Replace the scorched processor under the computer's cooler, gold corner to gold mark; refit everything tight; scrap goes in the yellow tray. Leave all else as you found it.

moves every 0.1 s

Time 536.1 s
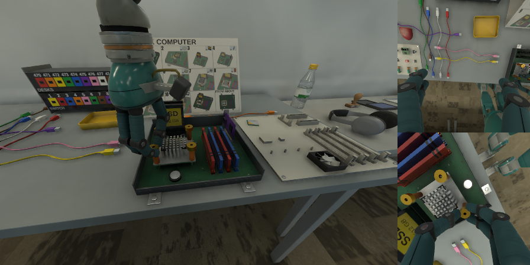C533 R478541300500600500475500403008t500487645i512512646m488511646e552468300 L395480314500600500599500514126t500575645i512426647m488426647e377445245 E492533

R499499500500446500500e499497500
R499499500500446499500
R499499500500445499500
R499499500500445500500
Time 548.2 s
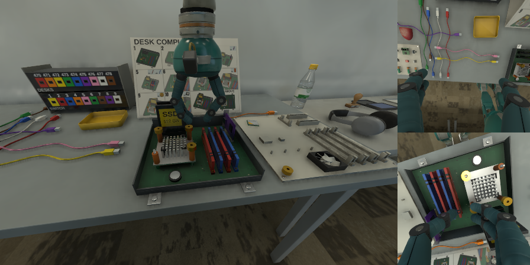C533 R498535319500600499401500510025t500479645i512520646m488520646e571463300 L395480314500600500599500514126t500575645i512426647m488426647e377445245 E492533

R480513509501508500500
R494515503
R500515500
R501511500
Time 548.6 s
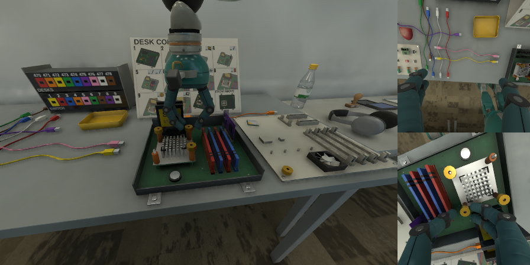C533 R495540320501600500401501515025t500479645i512520646m488520646e565467300 L395480314500600500599500514126t500575645i512426647m488426647e377445245 E492533

R500506500
R500503500
hold
hold
Rt500504500i500496500m500497500
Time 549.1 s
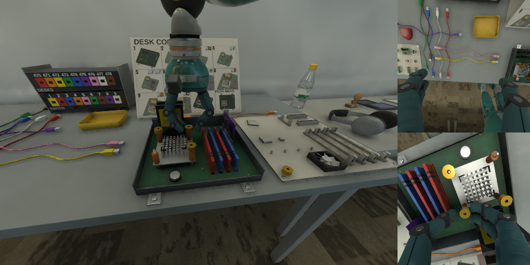C533 R495542320500600500401500515025t500479645i512520646m488520646e565468300 L395480314500600500599500514126t500575645i512426647m488426647e377445245 E492533

Rt500505500m500496500
Ri500495500m500496500
Rt500505500i500495500m500496500
Rt500505500i500495500m500496500
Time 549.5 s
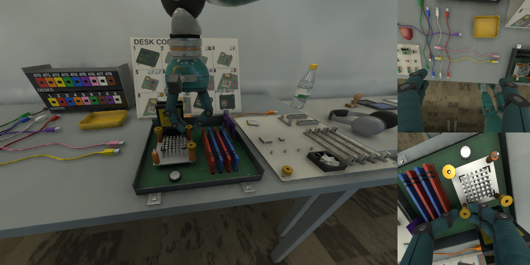C533 R495542320500600500401500515015t500484645i512515646m488516646e565468300 L395480314500600500599500514126t500575645i512426647m488426647e377445245 E492533

R500500500500497501500t500505500i500495500m500496500
R500500500500482500500t500499500i500500499m500496500e501497500
R500500501500466500500t500504498i500497498m500498499
R500500501500459500500t500511495i500492496m500494497
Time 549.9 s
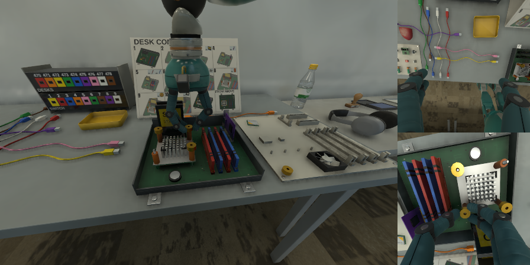C533 R495542320500600500401500489012t500485646i512514646m488514647e565467300 L395480314500600500599500514126t500575645i512426647m488426647e377445245 E492533

R500500501500457500500t500513495i500490497m500492497
R499499501500457499500
R499499501500459499500m500492497e498497500
R499500500500475500500
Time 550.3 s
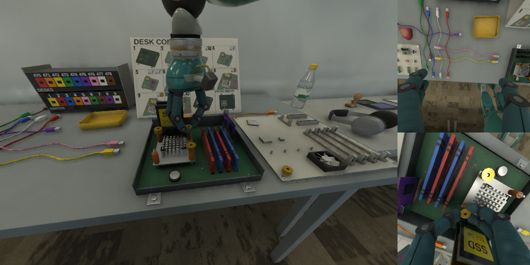C533 R495542321500600500426500433009t500487645i512513646m488513646e565468300 L395480314500600500599500514126t500575645i512426647m488426647e377445245 E492533

R500500500500491500500t500512495
hold
Ri500490496
R500499500500497500500
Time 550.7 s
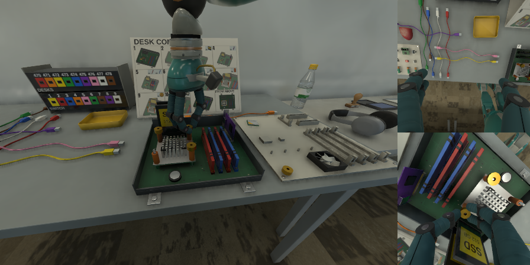C533 R495542321500600500431500427009t500487645i512512646m488513646e565467300 L395480314500600500599500514126t500575645i512426647m488426647e377445245 E492533

R499499500500480500500m500492497
R499500500500463500500
R499500500500454500500
R499499500500456499500t500510496i500493497m500494497e498497500
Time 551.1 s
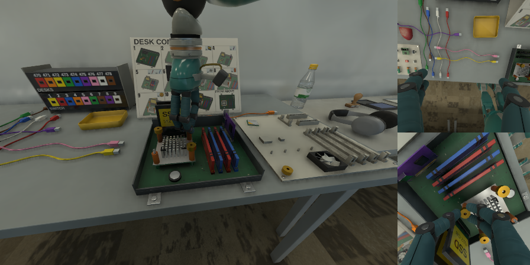C533 R494542321500600500470500405009t500487645i512512646m488513646e565468300 L395480314500600500599500514126t500575645i512426647m488426647e377445245 E492533

R499499500500472499500t500503499i500498499m500498499
R500500499500493500500t500499500i500501500m500501500
R500500499500521501500t500498500i500502500m500502500
R501500500500544501500t500497500i500503500m500503500
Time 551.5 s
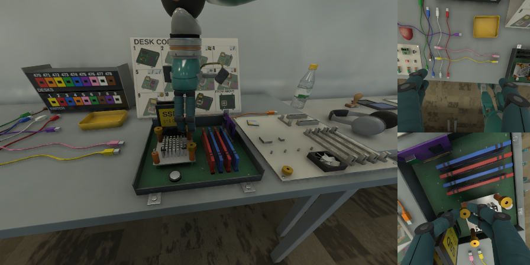C533 R494542321500600500489500401012t500485646i512513646m488514646e564467300 L395480314500600500599500514126t500575645i512426647m488426647e377445245 E492533

R501500500500554500500t500497499i500504500m500504500e501498500
R501500499500556500500m500502500
R501500499500557500500t500498500
R501500499500557501500i500501500m500501500
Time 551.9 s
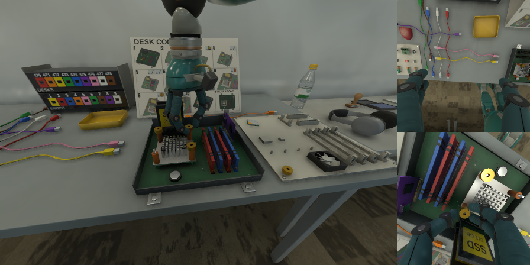C533 R495542321500600500416500446019t500482645i512517646m488517646e565467300 L395480314500600500599500514126t500575645i512426647m488426647e377445245 E492533

R501500499500556501500i500501500e500498500
R500500499500552500500t500504500i500496500m500497500
R500500500500533500500t500505500i500495500
Rt500505500m500496500
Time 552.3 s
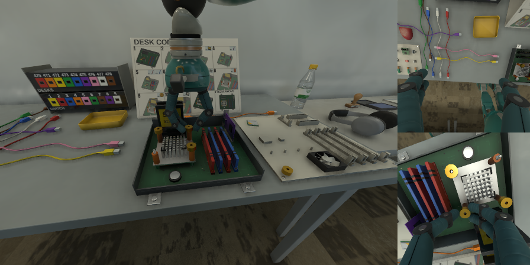C533 R495542320500600500400500510016t500483645i512516647m488517646e565467300 L395480314500600500599500514126t500575645i512426647m488426647e377445245 E492533

R500500500500502500500t500505500i500495500m500496500
R500499500500497500500t500499500i500500499m500496500
R500500501500477500500t500504498i500497498m500498499
R500500501500456500500t500510495i500492497m500494497
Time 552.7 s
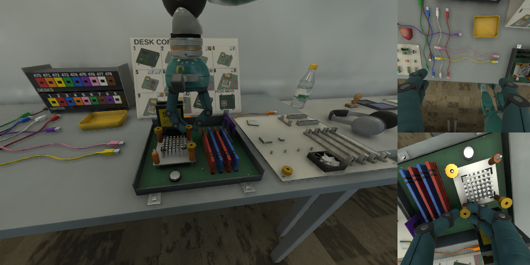C533 R495542321500600500400500501012t500485646i512514646m488514647e565468300 L395480314500600500599500514126t500575645i512426647m488426647e377445245 E492533

R500500501500446499500t500513495i500490497m500493497e499498501
R499500501500444499500
R499499501500443500500
R499499500500443500500t500511495m500492497
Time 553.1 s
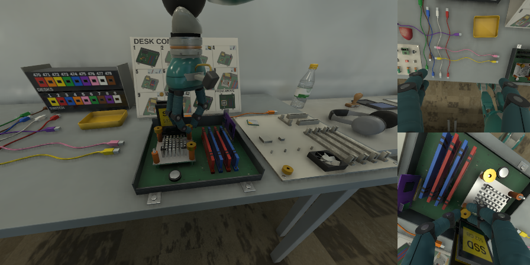C533 R495542321500600500424500436009t500487645i512513646m488513646e565467300 L395480314500600500599500514126t500575645i512426647m488426647e377445245 E492533

R499500500500443499500t500513494i500490496e498498500
R499500500500447499500t500510496i500492497m500494498
R499499499500467500500t500503499i500498499m500498499
R500499499500491500500t500499500i500501500m500501500
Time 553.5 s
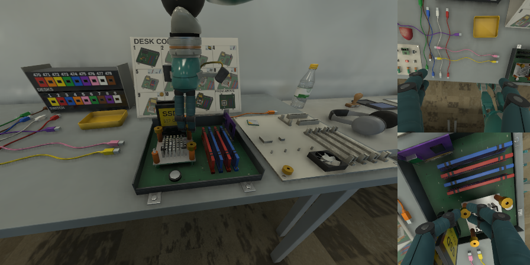C533 R494542321500600500493500400010t500486645i512513646m488513646e564467300 L395480314500600500599500514126t500575645i512426647m488426647e377445245 E492533

R500500499500521500500t500498500i500503500m500503500
R501500500500544500500t500497500i500504500m500504500e500498499
R501500500500555501500i500504500
R501500500500557501500t500498499m500501500
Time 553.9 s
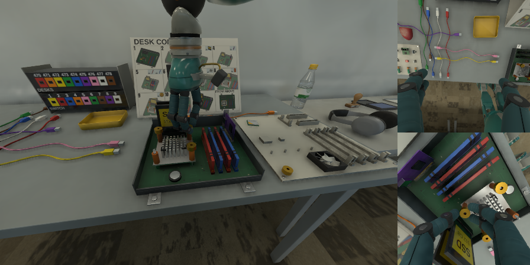C533 R494542321500600500445500417017t500483646i512517646m488517646e565467300 L395480314500600500599500514126t500575645i512426647m488426647e377445245 E492533

R501501499500556500500m500501500e501500500
R501500499500556500500t500498500i500501500
R500499499500556500500
R500500499500553501500t500503500i500496500m500497500e501499500
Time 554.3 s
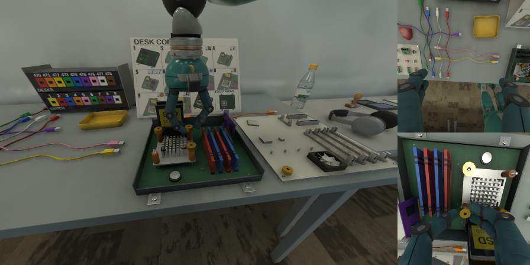C533 R495542321500600500403500474020t500481645i512518646m488518646e565468300 L395480314500600500599500514126t500575645i512426647m488426647e377445245 E492533

R500500499500534500500t500504500
R501500500500513500500t500504500i500495500m500496500
R500500500t500504500i500495500m500496500
R500500500500496500500t500504500i500495500m500496500
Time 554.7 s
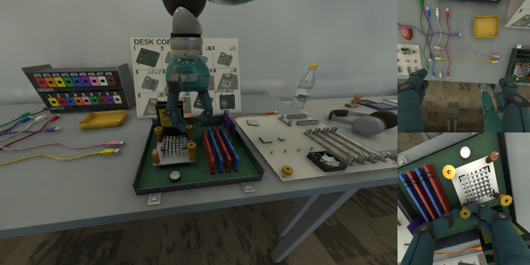C533 R495542320500600500401500515012t500485645i512514647m488515646e565467300 L395480314500600500599500514126t500575645i512426647m488426647e377445245 E492533

R500500501500476500500t500502499i500498499m500499499
R500500501500455500500t500508497i500494497m500494498
R500500501500446499500t500514493i500489495m500490496
R500500501500444499500t500516492i500487494m500488495e499498500
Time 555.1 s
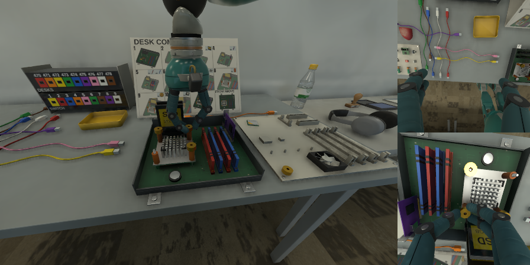C533 R495542321500600500404500471010t500486645i512513646m488513646e565468300 L395480314500600500599500514126t500575645i512426647m488426647e377445245 E492533

R499500501500444500500t500516493i500487495
R499500501500444500500
R499500500500443500500e498498500
R499500500500447499500t500512495i500491496m500491497
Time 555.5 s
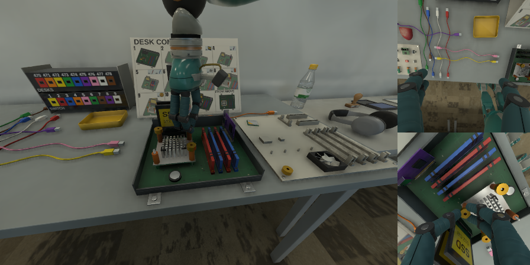C533 R494542321499600500466500406008t500487645i512512646m488513646e565467300 L395480314500600500599500514126t500575645i512426647m488426647e377445245 E492533

R499500500500467499500t500504498i500497499m500497499
R499500499500491500500t500499500i500501500m500501500
R500500499500521501500t500498500i500502500m500502500
R501500500500544501500t500498500i500503500m500504500
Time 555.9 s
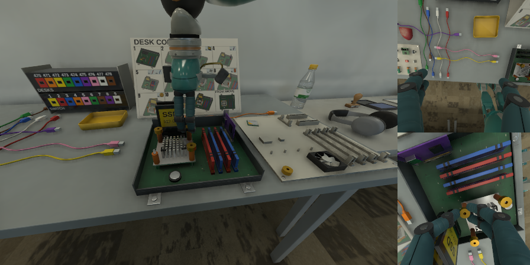C533 R494542321500600500481500402012t500485645i512513646m488514646e564467300 L395481314500600500599500514126t500575645i512426647m488426647e377445245 E492533

R501500500500554500500t500498500i500503500e501499501
R501500499500556500500i500503500
R501500499500557500500m500501500
R501499500500556500500t500499500i500502500e501498499
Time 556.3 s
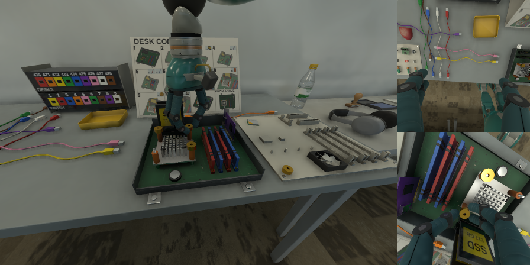C533 R495542321500600500421500438017t500483645i512516646m488517646e565467300 L395480314500600500599500514126t500575645i512426647m488426647e377445245 E492533

R500500499500556500500t500498500m500501500
R500500499501553501500t500504500i500496500m500497500
R500501499500533501500
R500500500500512500500
